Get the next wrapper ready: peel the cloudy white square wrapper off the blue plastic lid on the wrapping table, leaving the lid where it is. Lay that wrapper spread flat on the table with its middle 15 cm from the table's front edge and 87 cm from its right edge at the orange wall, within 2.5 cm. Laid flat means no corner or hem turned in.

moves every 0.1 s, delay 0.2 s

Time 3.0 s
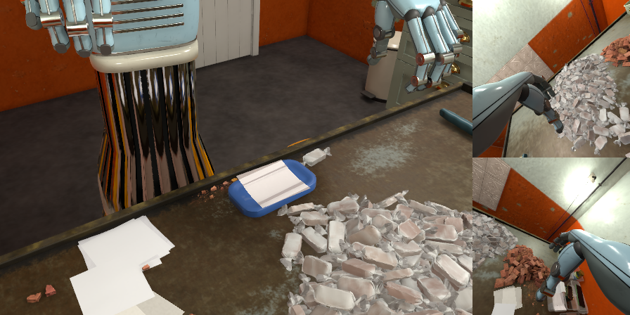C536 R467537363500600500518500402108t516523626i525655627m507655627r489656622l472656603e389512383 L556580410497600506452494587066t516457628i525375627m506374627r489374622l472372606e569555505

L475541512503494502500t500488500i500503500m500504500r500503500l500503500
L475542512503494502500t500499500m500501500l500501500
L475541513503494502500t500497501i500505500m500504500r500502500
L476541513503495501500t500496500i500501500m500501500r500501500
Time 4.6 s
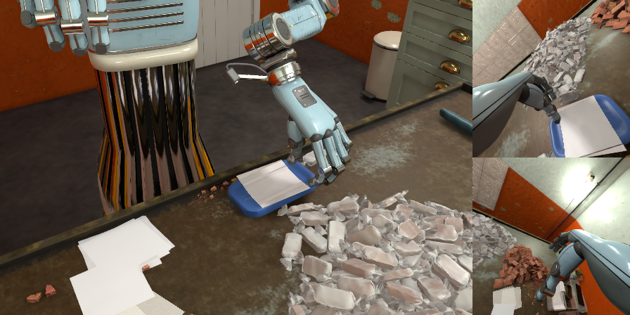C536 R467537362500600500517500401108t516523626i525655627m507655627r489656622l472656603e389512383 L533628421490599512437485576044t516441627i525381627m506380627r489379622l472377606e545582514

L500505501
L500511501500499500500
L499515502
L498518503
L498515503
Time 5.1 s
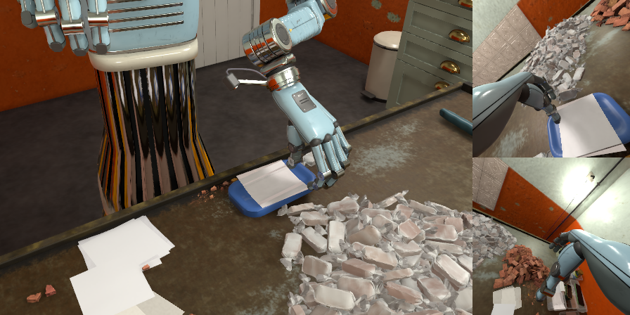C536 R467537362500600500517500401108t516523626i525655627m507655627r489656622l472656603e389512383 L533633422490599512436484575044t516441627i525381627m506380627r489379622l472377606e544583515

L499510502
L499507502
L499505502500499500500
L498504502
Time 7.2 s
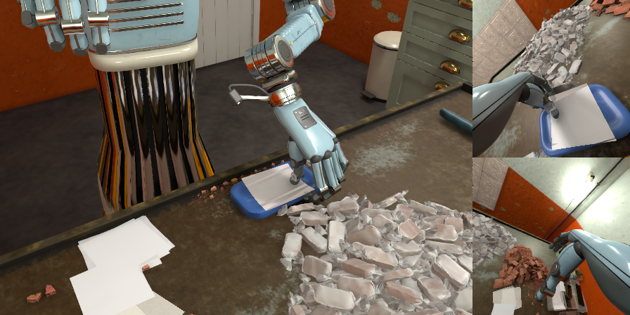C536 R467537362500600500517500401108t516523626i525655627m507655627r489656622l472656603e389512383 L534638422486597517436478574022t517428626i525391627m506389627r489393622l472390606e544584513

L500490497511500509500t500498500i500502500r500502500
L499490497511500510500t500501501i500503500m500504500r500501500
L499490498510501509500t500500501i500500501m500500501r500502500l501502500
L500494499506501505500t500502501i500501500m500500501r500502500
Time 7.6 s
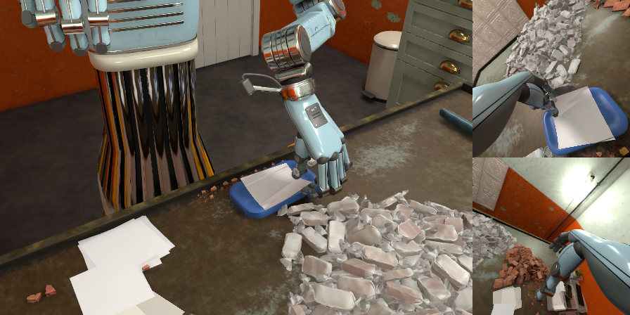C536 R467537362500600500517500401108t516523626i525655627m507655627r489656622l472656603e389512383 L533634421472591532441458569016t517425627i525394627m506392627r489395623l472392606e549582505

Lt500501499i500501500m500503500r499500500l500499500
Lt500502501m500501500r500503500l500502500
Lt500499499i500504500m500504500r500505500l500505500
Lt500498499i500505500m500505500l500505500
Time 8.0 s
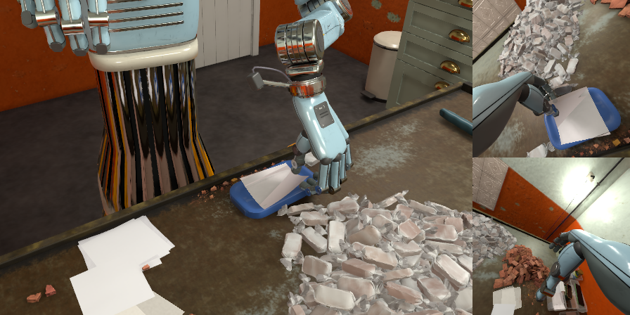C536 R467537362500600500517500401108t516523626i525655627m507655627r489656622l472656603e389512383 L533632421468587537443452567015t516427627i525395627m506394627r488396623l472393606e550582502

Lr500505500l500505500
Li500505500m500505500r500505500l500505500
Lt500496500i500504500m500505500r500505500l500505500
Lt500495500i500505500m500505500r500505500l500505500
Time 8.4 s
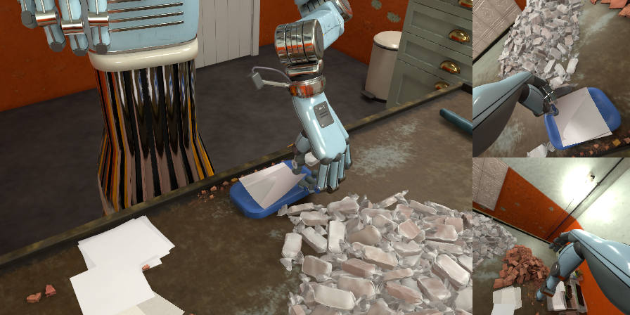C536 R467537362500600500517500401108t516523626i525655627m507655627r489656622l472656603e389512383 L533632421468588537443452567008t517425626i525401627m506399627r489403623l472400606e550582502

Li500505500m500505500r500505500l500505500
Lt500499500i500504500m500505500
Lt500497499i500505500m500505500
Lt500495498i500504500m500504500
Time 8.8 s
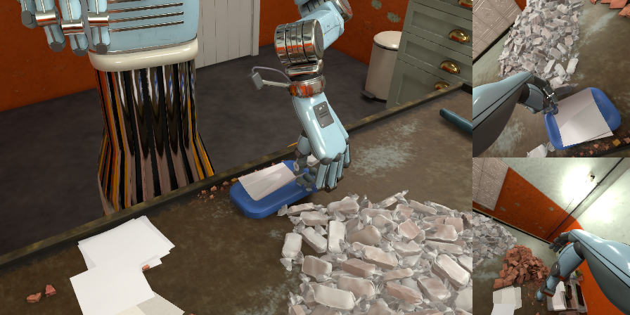C536 R467537362500600500517500401108t516523626i525655627m507655627r489656622l472656603e389512383 L533633421468588537443452567000t517421626i525407627m506407627r489410623l472407606e550582502

Lm500503500
Lt500499500i500501500m500499500
Lt500493498i499504499m500503499
Lt501491497i499505498m500504499
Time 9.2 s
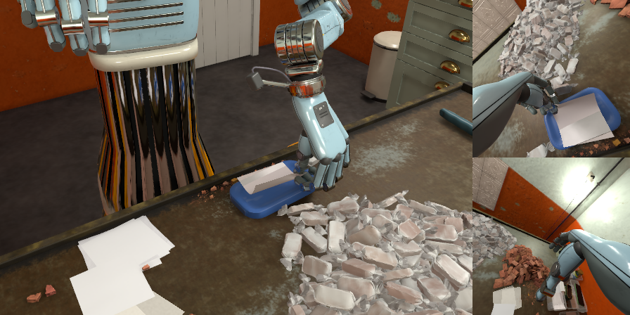C536 R467537362500600500517500401108t516523626i525655627m507655627r489656622l472656603e389512383 L533633421468588537443452567000t516420626i526408628m506408628r489410622l472407606e550582502

Lt501490496i498506498
hold
Lt501491497
hold
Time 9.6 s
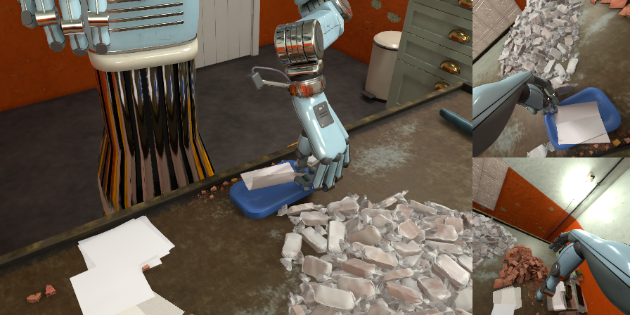C536 R467537362500600500517500401108t516523626i525655627m507655627r489656622l472656603e389512383 L533633421469588537443452567000t516419626i525408627m507409627r489410622l472407606e550582502

hold
L498494500
L497488500
L496480501
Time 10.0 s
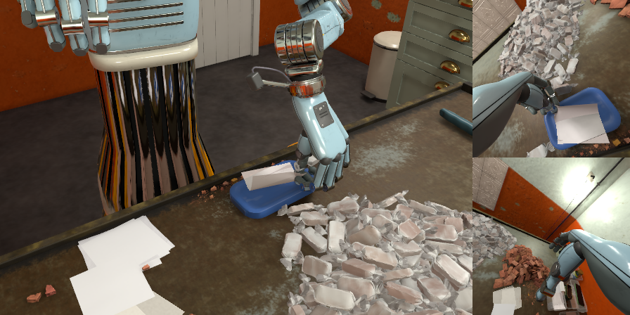C536 R467537362500600500517500401108t516523626i525655627m507655627r489656622l472656603e389512383 L532631421468588536443452567000t516419626i525408628m507409628r489410623l472407606e550582501

L494472501
L493467500
L492466499
L488468495e508493476
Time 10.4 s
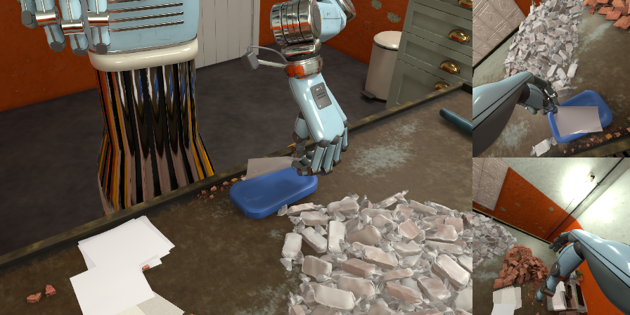C536 R467537362500600500517500401108t516523626i525655627m507655627r489656622l472656603e389512383 L530620421469588536443452567000t516419626i525408628m507409628r489410622l472407606e551580498

L483473489e512487467
L477484479500500500500e511484458
L472495471500500499500e507484452
L469501467499500499500e502484450
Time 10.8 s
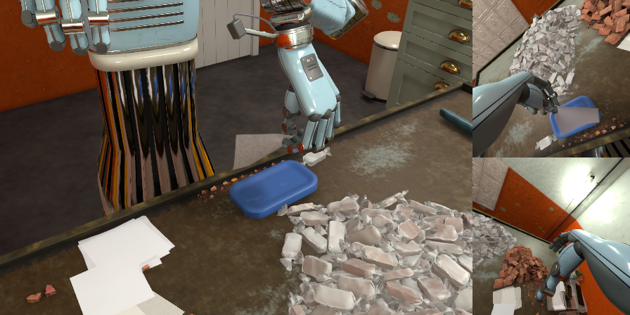C536 R467537362500600500517500401108t516523626i525655627m507655627r489656622l472656603e389512383 L523609416469588536443452567000t516419626i525408628m507409628r489410622l472407606e555576484

L469503467e498483452
L469504467499500500500e493483454
L470504467e484491458
L471505467498500499500e477500465
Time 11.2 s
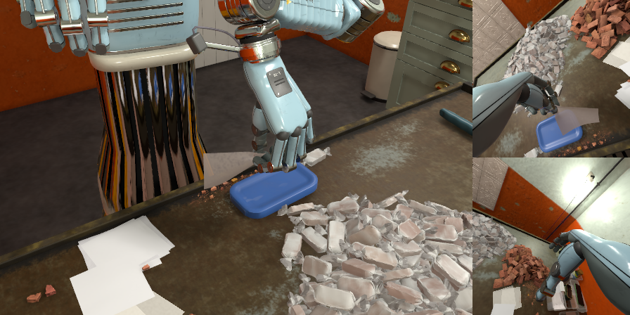C536 R467537362500600500517500401108t516523626i525655627m507655627r489656622l472656603e389512383 L509610401470589535442454567000t516419626i525408628m507409628r489410622l472407606e554568462

L472507469e475504471
L480512475498500499500
L490518482498500499500
L499522489497500499500
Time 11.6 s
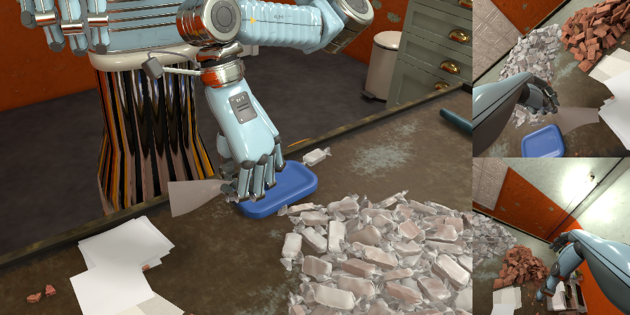C536 R467537362500600500517500401108t516523626i525655627m507655627r489656622l472656603e389512383 L497614387472590534441456568000t516419626i525408628m507409628r489410622l472407606e544569448

L504525495
L506525497498500500500
L507522497
L508518497
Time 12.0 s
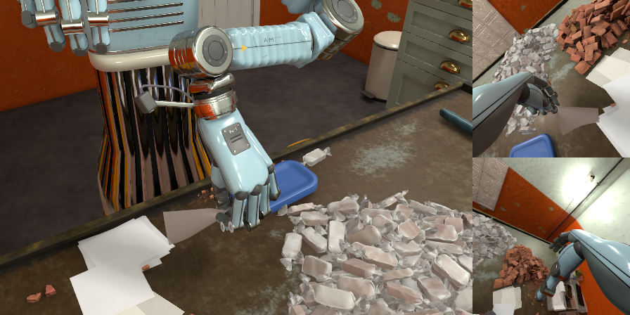C536 R467537362500600500517500401108t516523626i525655627m507655627r489656622l472656603e389512383 L498625384473591532441458569000t516419626i525408628m507409628r489410622l472407606e542572450

L508515497499500499500
L506512498
L504509499
L503505499
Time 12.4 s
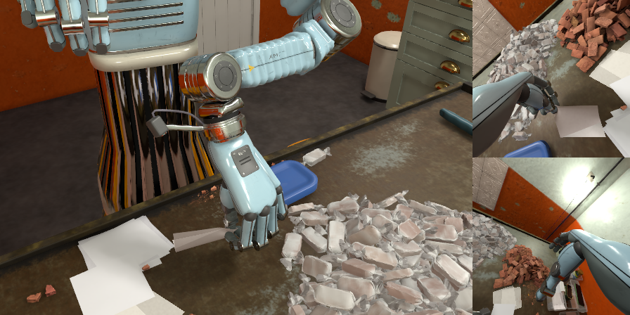C536 R467537362500600500517500401108t516523626i525655627m507655627r489656622l472656603e389512383 L501632382474591531441459569000t516419626i525408628m507409628r489410622l472407606e542573452

hold
hold
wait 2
L501503501499500499500
L502506501498500498500
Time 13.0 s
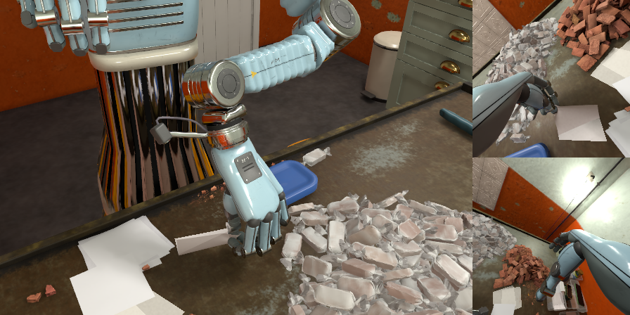C536 R467537362500600500517500401108t516523626i525655627m507655627r489656622l472656603e389512383 L502633382474591531440460569000t516419626i525408628m507409628r489410622l472407606e542574452

L502507500497500498500t501496498i499501499m500499499r500496500l500496500
L502507499496500497500t500506501i500492500m500491500r500489500l499490500
L501508499496500497500t501504500i500487500m500486500r500485500l500487501
L501508499497500497500t500505502i500493500m500492500r500493500l501493500e499501501
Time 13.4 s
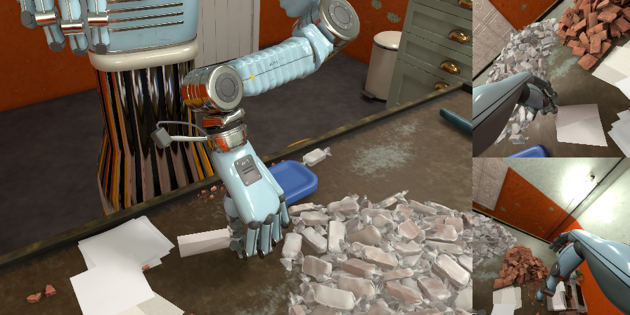C536 R467537362500600500517500401108t516523626i525655627m507655627r489656622l472656603e389512383 L503636382476593527439464571000t516419626i525407627m507408627r489408623l472405606e541575453

L502507498497500497500t500508503i500486500m500486500r500488500l501487500
L502505498497500497500t500515502i500483500m500484500r500487500l501486500
L501503499497500498500t500514501m500485500r500487500l501487499
L502501498496500498500t500510499r500490500l500490499
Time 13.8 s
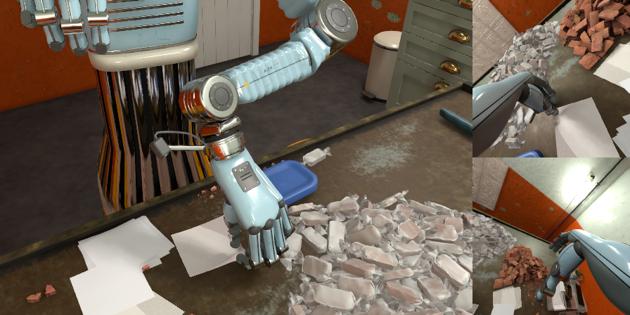C536 R467537362500600500517500401108t516523626i525655627m507655627r489656622l472656603e389512383 L504639380481596523438470573018t516427628i525393628m507392628r489393623l472390607e540576454

L502500498497500497500
L502500498497500497500t500504498
hold
hold
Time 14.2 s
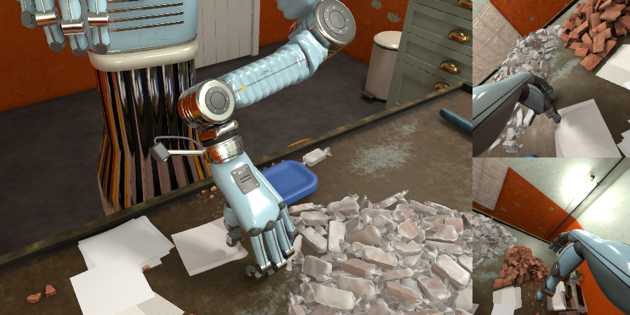C536 R467537362500600500517500401108t516523626i525655627m507655627r489656622l472656603e389512383 L505640379485597518437476574043t516441628i525381628m507381627r489380623l473377606e540577454

hold
L501494500
L502488500
L503481502
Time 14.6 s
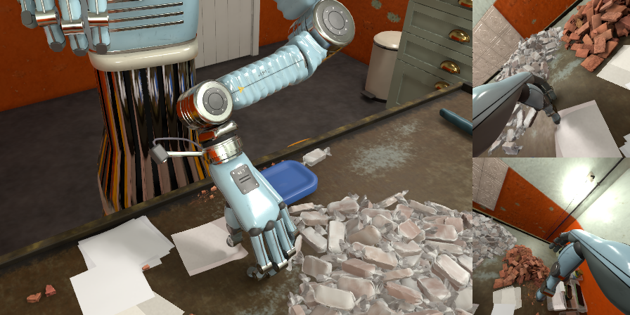C536 R467537362500600500517500401108t516523626i525655627m507655627r489656622l472656603e389512383 L505640379486597517437478574044t516442628i525381628m507381627r489380623l473377606e540576454

L504474505
L504470513499500499500e514490503
L504468522498500498500
L505467529498500498500
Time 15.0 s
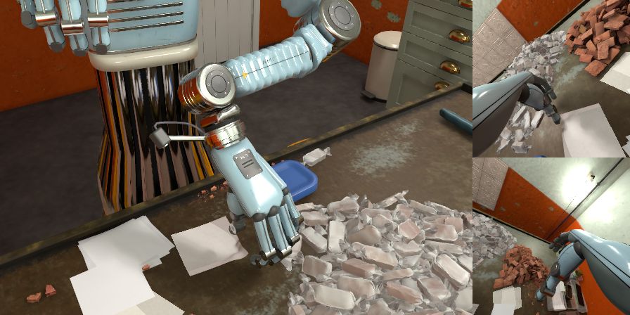C536 R467537362500600500517500401108t516523626i525655627m507655627r489656622l472656603e389512383 L507630381486598516437478574044t516442628i525381628m507381627r489380623l473377606e545573455

L505466533499500498500
L504466534499500498500
L504467533498500498500e513492509
L504470530498500498500e511491506
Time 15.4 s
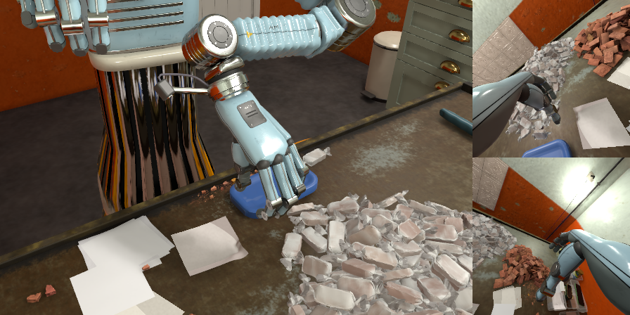C536 R467537362500600500517500401108t516523626i525655627m507655627r489656622l472656603e389512383 L509615393489599512436483575044t516442628i525381628m507381627r489380623l472377606e552570461

L503475525499500498500e510488501
L501482517e512478491
L500490510501500499500e512472485
L501496505e508480490
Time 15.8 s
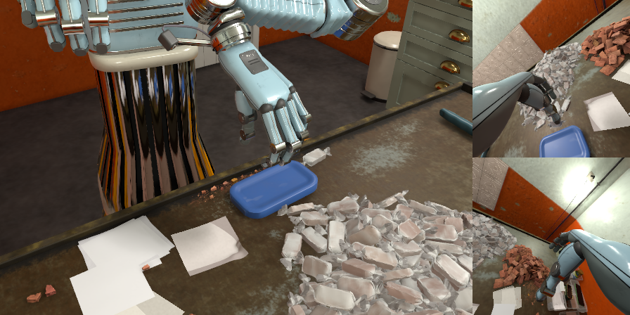C536 R467537362500600500517500401108t516523626i525655627m507655627r489656622l472656603e389512383 L510602405491599509436488576044t516442628i525381628m507381627r489380623l472377606e558564462

hold
hold
hold
hold
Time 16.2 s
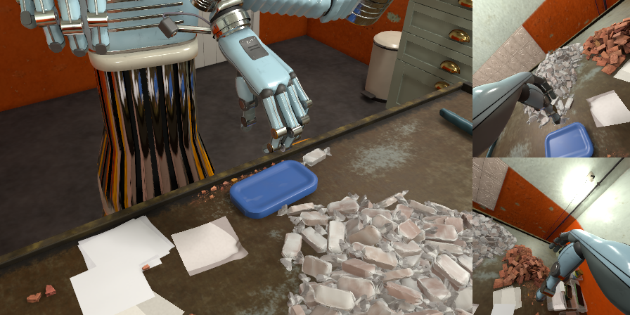C536 R467537362500600500517500401108t516523626i525655627m507655627r489656622l472656603e389512383 L511601407492599509436488575044t516442628i525381628m507381627r489380623l472377606e559559459

hold
hold
hold
hold
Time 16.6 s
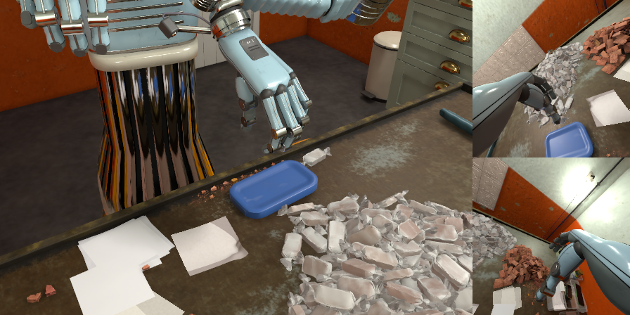C536 R467537362500600500517500401108t516523626i525655627m507655627r489656622l472656603e389512383 L511601407492599509436488575044t516442628i525381628m507381627r489380623l472377606e559559459

hold
hold
hold
hold
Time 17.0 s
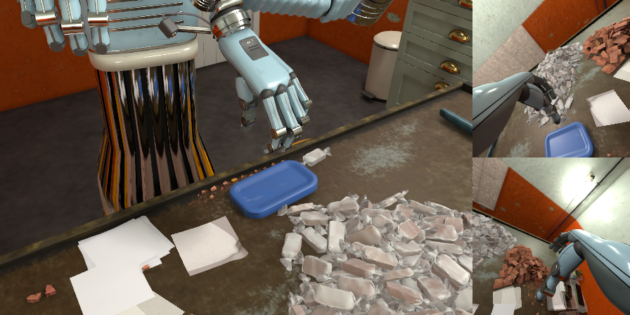C536 R467537362500600500517500401108t516523626i525655627m507655627r489656622l472656603e389512383 L511601407492599510436488575044t516442628i525381628m507381627r489380623l472377606e559559459

done
